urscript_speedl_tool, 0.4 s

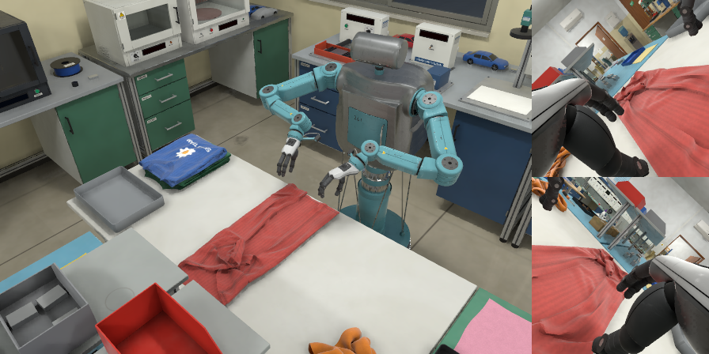R 40 1076 1464, -19 92 -34, -45 -39 -80, 70, tips 15 4 124, 21 90 125, 4 89 125. L 198 1074 1312, -34 92 -20, 79 40 47, 70, tips 15 -5 124, 21 -89 125, 4 -89 125. Base. Camera 1204, -3 60 80, 100 4 0

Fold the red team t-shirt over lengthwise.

speedl(in_tool([0.018, -0.133, 0.058, -0.19, 0.00, 0.00]), a=5) # right
rq_move(69) # right
set_thumb([0.000, 0.000, 0.000]) # right
set_index([0.000, 0.000, 0.000]) # right
set_middle([0.000, 0.000, 0.000]) # right
speedl(in_tool([0.035, 0.131, 0.067, 0.17, -0.01, 0.01]), a=5) # left
rq_move(69) # left
set_thumb([0.000, 0.000, 0.000]) # left
set_index([0.000, 0.000, 0.000]) # left
set_middle([0.000, 0.000, 0.000]) # left
set_base([0.000, 0.000, 0.000])
